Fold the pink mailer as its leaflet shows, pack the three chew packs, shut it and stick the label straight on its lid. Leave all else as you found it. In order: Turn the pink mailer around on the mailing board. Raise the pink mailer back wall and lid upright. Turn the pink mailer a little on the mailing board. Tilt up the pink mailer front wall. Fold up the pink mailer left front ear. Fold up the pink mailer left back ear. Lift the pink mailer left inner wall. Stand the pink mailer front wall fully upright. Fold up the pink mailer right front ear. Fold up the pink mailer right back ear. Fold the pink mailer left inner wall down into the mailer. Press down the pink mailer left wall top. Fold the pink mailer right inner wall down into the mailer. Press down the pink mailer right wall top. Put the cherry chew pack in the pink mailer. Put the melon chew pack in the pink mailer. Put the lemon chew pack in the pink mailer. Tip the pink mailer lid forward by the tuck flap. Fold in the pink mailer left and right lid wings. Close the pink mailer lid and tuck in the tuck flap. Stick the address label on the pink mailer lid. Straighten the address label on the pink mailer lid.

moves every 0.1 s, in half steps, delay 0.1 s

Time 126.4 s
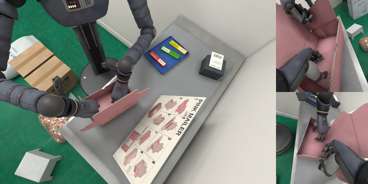C570 R455662282479597493593522529002t513530611i520550603m506545563r490544556l478542551e371626297 L481688305500600499529501596044t514481624i521423626m504422625r487422621l472420609e523660398

R537508518504502504500t505518488
R513504502 Lt502506501
Rt504518491i500494498
Rt504515494i501492497 Lt502507501
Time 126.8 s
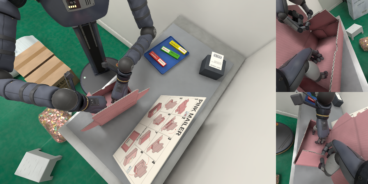C570 R459662285477597493593524529000t515536607i519553605m506545563r489544556l478542551e375626296 L481688305500600499529501596044t514481624i521423625m504422625r487422621l472420609e522660398

Ri502491496
R503504495500500500500t504513494i502490494 L503502497500500500500t503508501
hold
Rt504513494 L502504496
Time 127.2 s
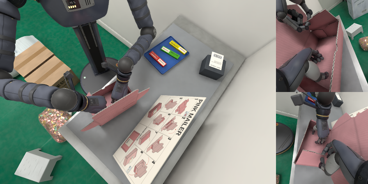C570 R460662284477597493593524529000t515537607i520553606m506545562r489544556l478542551e375626296 L481688305500600500529500596050t516488625i521422625m504423625r487422621l472420609e523660397

Lt499498500
Lt499497500i500501500
R500506497t503512495i502490493 L500506500t499492499i500504500m500502500
R487506488503502495500 L500518503t500484498i500508499m500504499
